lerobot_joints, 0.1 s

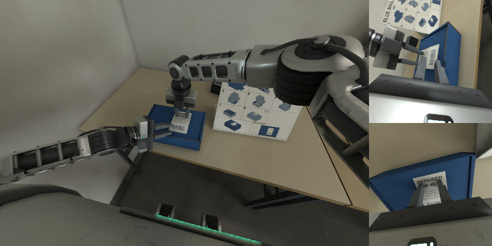R joints 93 -12 -114 57 107 -71 67, 469 101 891, 1 0 -100, -3 -100 0, 34. L joints -5 64 -33 134 19 -20 -43, 369 132 909, 65 -64 -40, -50 3 -86, 21. Torso joints 424. Base. Head 12 52. Camera 113 15 1291, 61 13 -78, 20 -98 0
{"right_j1.pos": 93.3, "right_j2.pos": -12.2, "right_j3.pos": -114.1, "right_j4.pos": 57.0, "right_j5.pos": 106.6, "right_j6.pos": -71.1, "right_j7.pos": 67.2, "right_grip.pos": 31, "left_j1.pos": -5.4, "left_j2.pos": 64.4, "left_j3.pos": -33.3, "left_j4.pos": 134.4, "left_j5.pos": 19.2, "left_j6.pos": -19.7, "left_j7.pos": -42.9, "left_grip.pos": 19, "t1.pos": 424.3, "forward.pos": 0.0, "left.pos": 0.0, "turn_left.pos": 0.0, "pan.pos": 11.8, "tilt.pos": 51.6}

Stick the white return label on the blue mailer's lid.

{"right_j1.pos": 95.2, "right_j2.pos": -10.7, "right_j3.pos": -113.1, "right_j4.pos": 61.6, "right_j5.pos": 106.6, "right_j6.pos": -71.5, "right_j7.pos": 70.0, "right_grip.pos": 31, "left_j1.pos": -3.1, "left_j2.pos": 74.5, "left_j3.pos": -30.7, "left_j4.pos": 136.0, "left_j5.pos": 24.4, "left_j6.pos": -21.2, "left_j7.pos": -40.4, "left_grip.pos": 31, "t1.pos": 424.2, "forward.pos": 0.0, "left.pos": 0.0, "turn_left.pos": 0.0, "pan.pos": 11.8, "tilt.pos": 51.5}
